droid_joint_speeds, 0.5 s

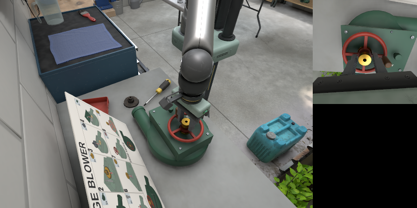R joints -50 51 1 70 -1 59 42, 453 498 153, 0 0 -100, 16 -99 0, 39. Torso joints 584. Camera 704 757 629, -32 -59 -74, -87 50 -2

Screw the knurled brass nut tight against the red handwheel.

[0.27, 0.03, 0.48, 0.01, -0.43, 0.02, -1.93, 0.65, 0.000]
